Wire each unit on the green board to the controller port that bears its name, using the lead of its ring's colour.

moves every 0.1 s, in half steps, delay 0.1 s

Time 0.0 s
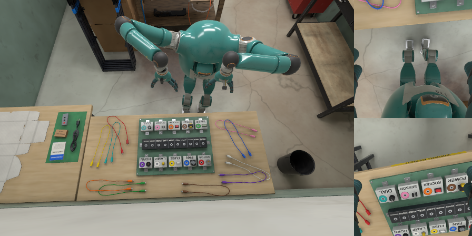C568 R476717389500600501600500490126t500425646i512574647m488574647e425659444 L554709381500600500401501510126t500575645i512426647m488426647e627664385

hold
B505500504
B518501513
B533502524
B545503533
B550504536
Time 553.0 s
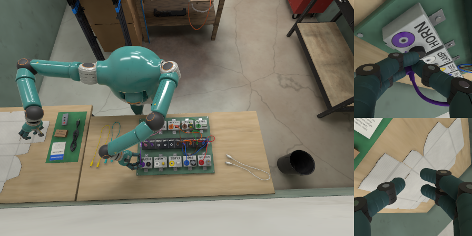C568 R283736320440576476455443431018t500482646i512517647m488517647e288689402 L439765284558580487551476583000t500507644i512499644m488485648e467695325

hold
hold
L499498498
hold
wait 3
L495506504506500504500
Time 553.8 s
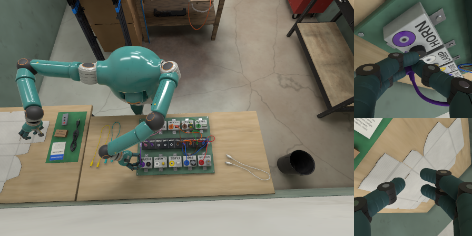C568 R283736320440576476455443431018t500482646i512517647m488517647e288689402 L439764284558580487551476583000t500507644i512499644m488485648e467695325

L489514506509500508500
L493518504
L499516503
L500514500501500502500
L500512500
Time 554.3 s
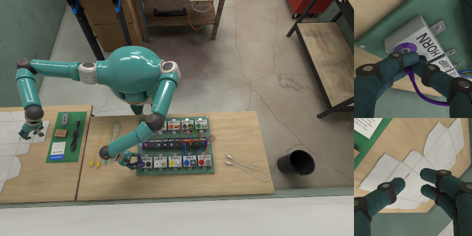C568 R283736320440576476455443431018t500482646i512517647m488517647e288689402 L437768285555583490552475582000t500507644i512499644m488485648e467697325

hold
Lt500491496i500505498m500514495
Lt500488494i500506497m500515494
Lt500486493i500508496m500517493
Lt500482490i500511494m500521491
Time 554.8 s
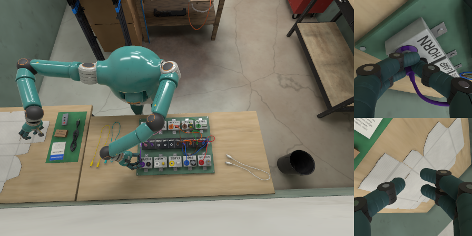C568 R283736321440576476455443431018t500482646i512517647m488517647e288689402 L437769285555583490552475582000t500507644i512500644m488485647e467698325

L502506499501500504500t500474483i500518489m500528486
L504510499502500506500m500529486
L504514499504500505500
L500516500
L501518502
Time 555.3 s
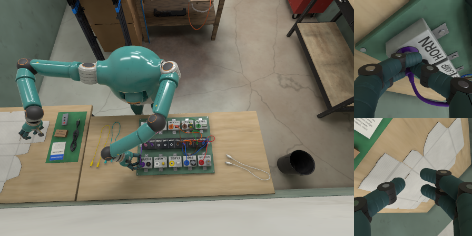C568 R283736321440576476455443431018t500482646i512517647m488517647e288689402 L437769284552585491553476582000t500505642i512502643m488485647e469698325

L501522502
hold
hold
hold
L503506501
L503500501m500528486e500492500
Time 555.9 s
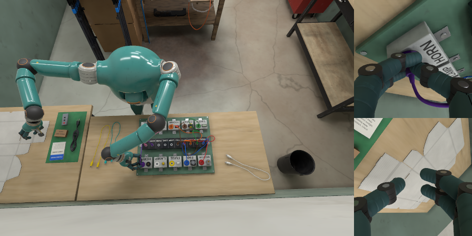C568 R283736321440576476455443431018t500482646i512517647m488517647e288689402 L437771284552585491553476582000t500505642i512502643m488486647e469699325

Lt500484491i500508495m500521491
Lt500500499i500492501m500508496
Lt500512503i500482503m500498499
Lt500514503i500482503m500497499
Lt500514503
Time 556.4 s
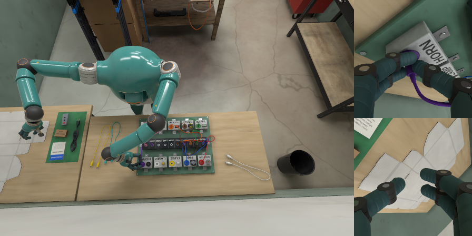C568 R283736320440576476455443431018t500482646i512517647m488517647e288689402 L437771285552585491553476581005t500510644i512492645m488485646e469698325

Lt500508501m500497500
L500500500t500502500i500495501m500499500
Lt500499500i500495501
Lt500498500
Li500495502
Li500495502
Li500495502
L500498500i500495502
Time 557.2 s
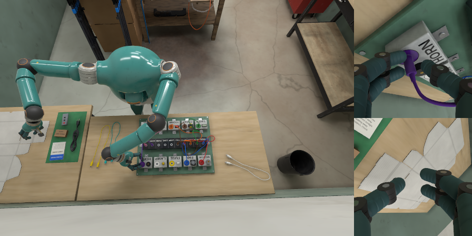C568 R283736321440576476455443431018t500482646i512517647m488517647e288689402 L437771285552585492553475581019t500519645i512484646m488482646e469698325

L496486501
L492468501i500495502
L488448502i500501500
L487436504i500503499
L484430503
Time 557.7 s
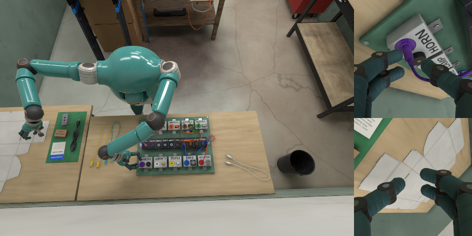C568 R283736320440576476455443431018t500482646i512517647m488517647e288689402 L435762285552585492553476581021t500519645i512480648m488482646e468695325

L484434503e483454512
L487446504e482452514
L492460503e489468510
L498480501
hold
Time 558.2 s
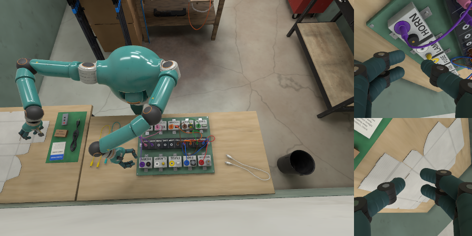C568 R282736321440576476455443431018t500482646i512517647m488517647e288689402 L432747286552585492553476581020t500519645i512482647m488482646e465684328

hold
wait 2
B500502500
B501506500
B501510500
B501515500
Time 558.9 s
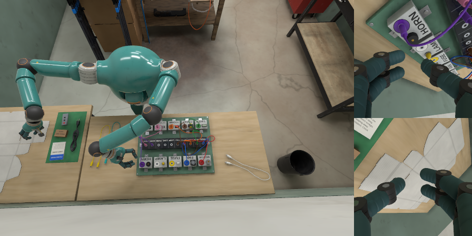C568 R283736320440577476455443431018t500482646i512517647m488517647e289689402 L433747286552585492553475581020t500519645i512482647m488482646e466683328

B502519501
B503522501
B503525500
B503528500
B503531501
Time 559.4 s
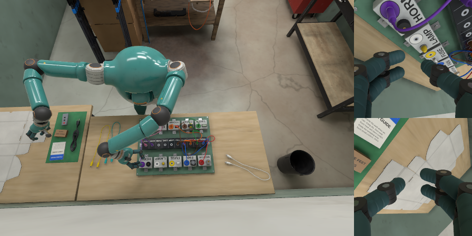C568 R294736319440577476455443431018t500482646i512517647m488517647e300689401 L444747285552585492553475581020t500519645i512482647m488482646e477683327

L500500500 B503534501
B504535500
B504536500
B504537501
B504537501
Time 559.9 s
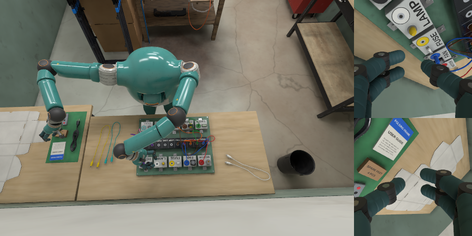C568 R313736318440576476455443431018t500482646i512517647m488517647e318689400 L463747283552585492553475581020t500519645i512482647m488482646e496683326

B504537501
B504537501
B503535501
B503533500
B503531500
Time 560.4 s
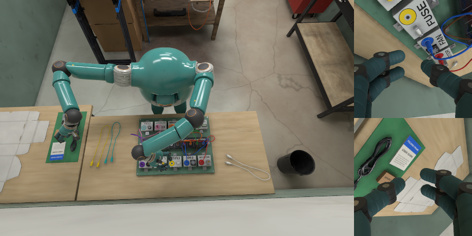C568 R334736316440576476455443431018t500482646i512517647m488517647e339689398 L484747282552585492552475582020t500519645i512482647m488482646e516684324

B503529500
B503526501
B503523501
B502519500
B501515500
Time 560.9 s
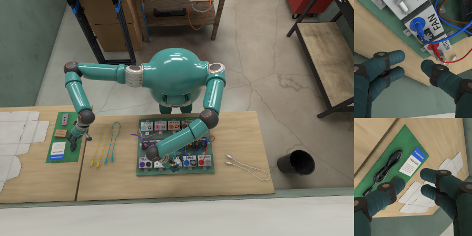C568 R350736314440576476456443431018t500482646i512517647m488517647e354689397 L500747281552585492552475582020t500519645i512482647m488482646e532683323

B501511500
B501508500
hold
hold
hold
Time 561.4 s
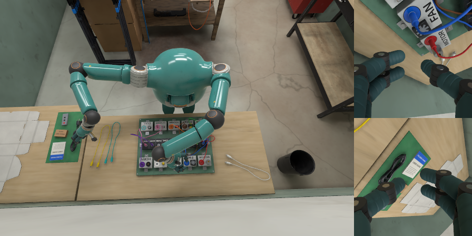C568 R356736314440576476456443431018t500482646i512517647m488517647e360689396 L506747281552585492552475582020t500519645i512482647m488482646e538683323

hold
hold
hold
L520496504504502505500t500501500i500499500
L545492508506502513500
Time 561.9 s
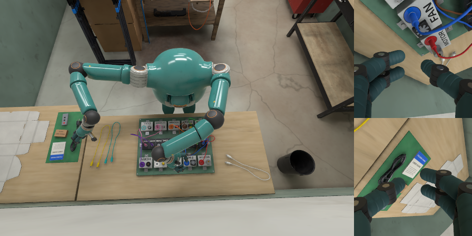C568 R355736314440576476456443431018t500482646i512517647m488517647e360689396 L505747281552585492552475582020t500519645i512482647m488482646e537684323

L575488509512504523500
L595488513518506534500
L613488516523508545500e676490518
L622492519526510553500
L631494520526512561500
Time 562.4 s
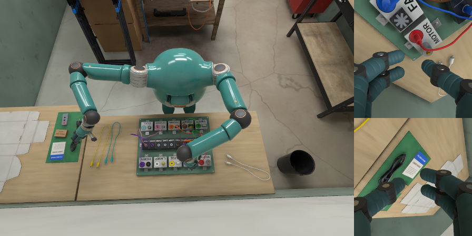C568 R355736314440577476456443431018t500482646i512517647m488517647e360689396 L526744284528596502562481576021t500519645i512481647m488482646e572679323

L635500519526512567500
L634512517523512570500e641546582
L630526516521514571500
L625544516517512570500
L614564515513510565500
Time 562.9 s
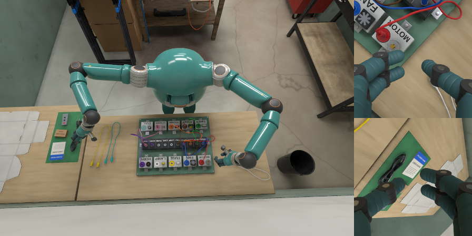C568 R355736314440577476456443431018t500482646i512517647m488517647e360689396 L561746291468592523575509566021t500519645i512481647m488482646e613691343

L599572512509508558500
L580574512506506549500
L552570512504506537500e491560490
L525562511504504524500
L503552508502502512500
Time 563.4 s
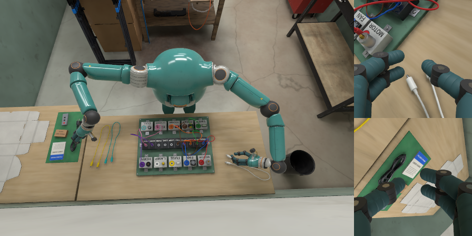C568 R355736314440577476456443431018t500482646i512517647m488517647e360689396 L584765296430563533566541563021t500519645i512481647m488482646e619710348

L490544508
L491524503500500500500
L496508501
L500502500500500500500
hold
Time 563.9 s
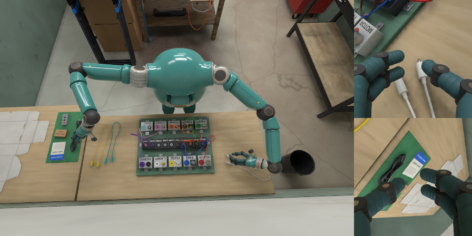C568 R355736314440576476456443431018t500482646i512517647m488517647e360689396 L584774297426558534564544563021t500519645i512481647m488482646e618717347

L500502500
L503516501
L503534501
L502540499500502500500
L499534498
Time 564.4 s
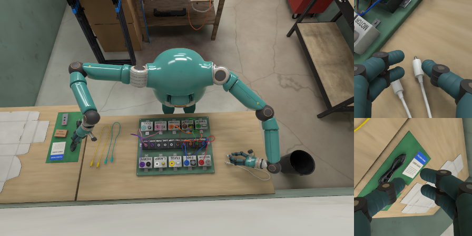C568 R355736314440576476456443431018t500482646i512517647m488517647e360689396 L584777297426558534564544563021t500519645i512481647m488482646e617719347

L500528500
L501524502
L500522500t500498501i500506499m500504500
hold
Lt500501503i500506500m500504500
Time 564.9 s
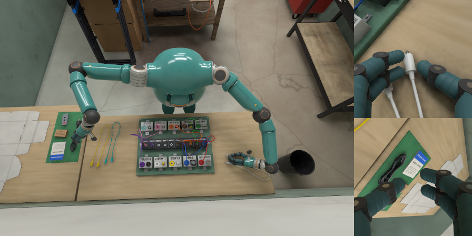C568 R355736315440576476456443431018t500482646i512517647m488517647e360688396 L585782298426557536564544563013t500512642i512482647m488482646e614722345

Lt500507503i500505500m500499500
L497512497
Li500505500
Li500505500m500501500
Lt500508504i500505500
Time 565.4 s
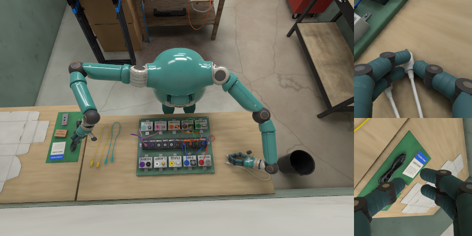C568 R355736315440576476456443431018t500482646i512517647m488517647e360689396 L585783298426558535564544563006t500509642i512489646m488483647e614723345

Lt500507504i500502500
Lt500500501i500505498m500506498
Lt500492497i500510494m500513495
Lt500486493i500515491m500518492
L497500497i500512493
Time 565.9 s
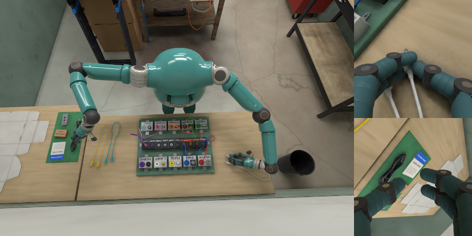C568 R355736314440576476455443431018t500482646i512517647m488517647e360689396 L584783298426558535564544563000t500506641i512498644m488484646e614723345

L497480499t500488494i500511495m500519493
L499458498i500509496m500518493e516466510
L500446500t500492497i500506498m500514495
L501456502t500497500i500501500m500509497
L501478502t500498500i500501500m500508497
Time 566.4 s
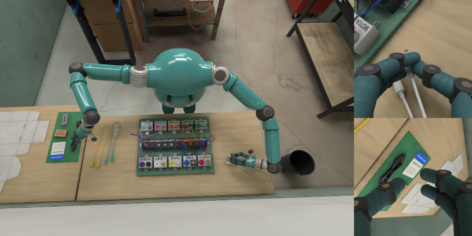C568 R355736314440576476455443431018t500482646i512517647m488517647e360689396 L584774297427558535565544562000t500507642i512500643m488485646e617717347

Lt500496499
Lt500495498
hold
L500492500t500494498
L498472501m500508498
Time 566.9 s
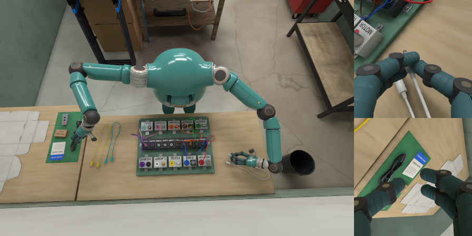C568 R355736314440576476456443431018t500482646i512517647m488517647e360689396 L584773297427558535564544563000t500508643i512500644m488485646e618716347

L490450501495500497500i500503499
L473430507488500489500
L452420514480498483500m500510497
L432416518474498479500e533426548
L419422522471500476500t500493497i500504498m500511496e522430541
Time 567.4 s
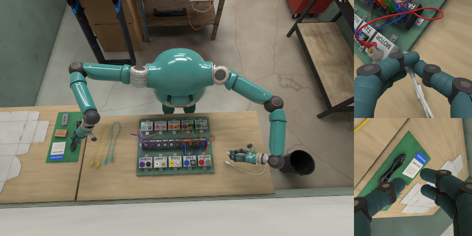C568 R355736314440576476456443431018t500482646i512517647m488517647e360689396 L576756299432569527568545558000t500508643i512500645m488485647e624705354

L409432524468502473500t500492497e509438527
L399444527467502469500
L394458529466504467500t500494497m500509497
L389474528467504464500t500493497m500510497
L387486527467504463500
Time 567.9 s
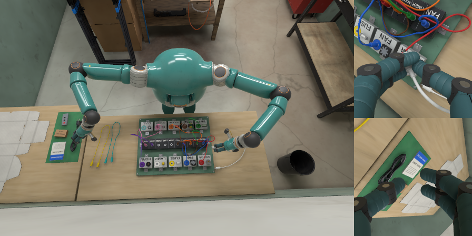C568 R355736314440576476456443431018t500482646i512517647m488517647e360689396 L550740304457590503582538542000t500507643i512500645m488485647e626689359

L385494527466504461500e427466419
L385498527468504460500e397458405
L386502525468504460500
L384506526469504458500
L384512526472504459500
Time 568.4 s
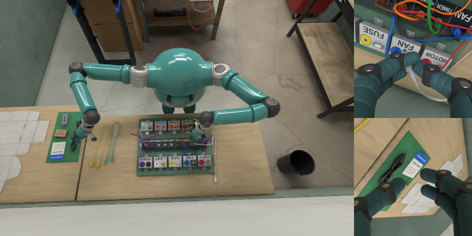C568 R355736314440576476456443431018t500482646i512517647m488517647e360689396 L518739310492596475594516529000t500507643i512500645m488485647e602680336

L384516526474504460500
L392528523477502463500
L398544523481502466500e312500497
L420554520484504471500t500491496i500505498m500511496
L451560512489504478500t500489495i500507497m500512495
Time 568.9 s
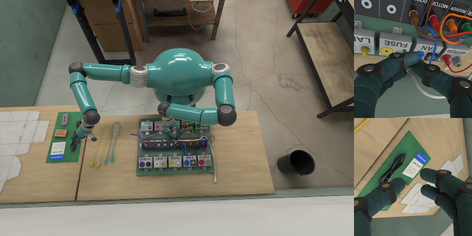C568 R355736314440576476456443431018t500482646i512517647m488517647e360689396 L492745315522587456596489526000t500507643i512500645m488485647e549674324

L477560506491502486500t500490495i500506497
L492552503496500493500t500493496i500504498m500510496
L498544501
L500540500t500493497
L500532500m500510497
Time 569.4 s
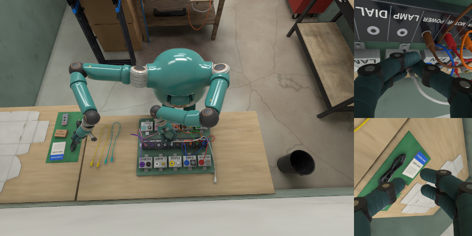C568 R355736314440576476456443431018t500482646i512517647m488517647e360689396 L485761317532581450594479526000t500507643i512500645m488485647e531683325

L500516500
L500504500
hold
hold
L498500501504500492500
L495502504508500487500
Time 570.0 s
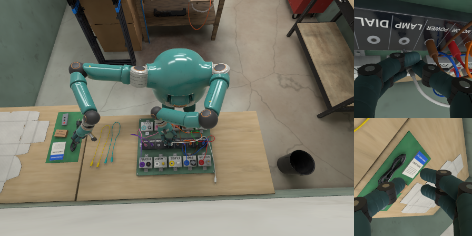C568 R355736314440576476456443431018t500482646i512517647m488517647e360689396 L485764317531581450594479526000t500507644i512500645m488485648e531686325

L493502504510500486500
L493504504508500487500
L497508503506500492500
L499512503
L500512500
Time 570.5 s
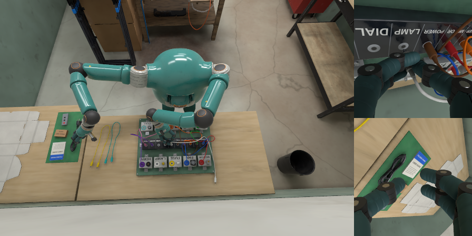C568 R355736314440576476456443431018t500482646i512517647m488517647e360689396 L484765318540580456591468524000t500507644i512500645m488485648e526688326

L500512500
hold
Lt500490495i500505497
Lt500488494i500507497m500512495
Lt500486493i500509496m500514495
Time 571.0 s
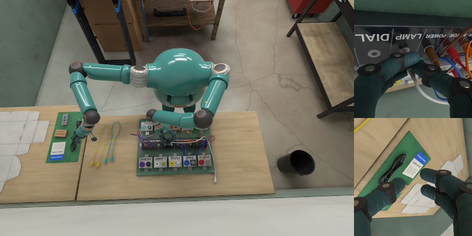C568 R355736314440576476456443431018t500482646i512517647m488517647e360689396 L484767318541580456591467524000t500507643i512500645m488486648e526689326

Lt500482490i500512494m500518493
L500508500t500475483i500518489m500525488
L502512499t500473482i500519488m500527487
L502514499500500500500i500519488
L502516499
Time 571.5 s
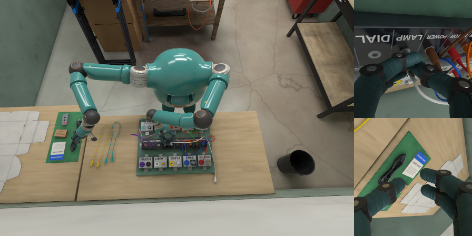C568 R355736314440576476456443431018t500482646i512517647m488517647e360689396 L484768318540580456591467524000t500505642i512503644m488486647e526690326

L503518501
L503522501
hold
Lt500476485m500528486
hold
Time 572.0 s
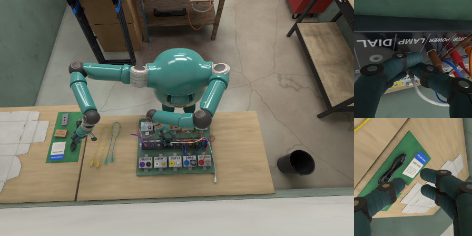C568 R355736315440576476456443431018t500482646i512517647m488517647e360689396 L483769318540580455591467525000t500505642i512503644m488486647e525691326

hold
hold
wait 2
L502508499
L502502499t500481489i500513492m500522490
Lt500493497i500505498m500508498
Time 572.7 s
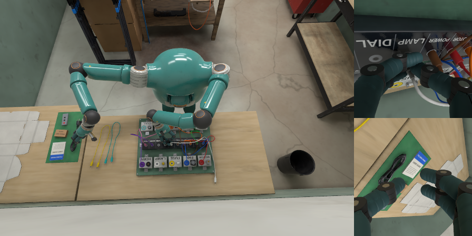C568 R355736314440576476456443431018t500482646i512517647m488517647e360689396 L484769318540580456591467524000t500505642i512503644m488486647e525691326

Lt500501500i500499500m500499500
L503504501t500502500i500498500m500498500
Lt500503499i500498499m500497499
Lt500503499i500497499m500496499
Lt500507501i500485501m500495499
